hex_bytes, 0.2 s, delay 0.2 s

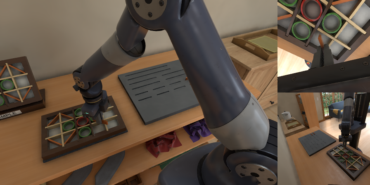R -158 531 408, 1 100 0, 29 0 96, 5. Base. Camera 605, 0 68 73, 100 0 0

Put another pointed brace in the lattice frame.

8057F4839801806822FFF800800800
